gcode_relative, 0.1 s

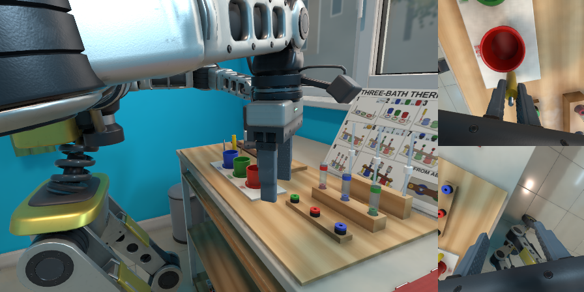R 315 -356 173, 0 0 -100, -71 -71 0, 68. L 427 -92 74, 0 0 -100, 94 -34 0, 16. Base. Camera 144 -662 325, 26 93 -26, 96 -28 -5

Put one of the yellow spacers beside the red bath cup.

T2 G91 G1 X0.0 Y0.0 Z0.0 A0.0 B0.0 C0.0 S28.1
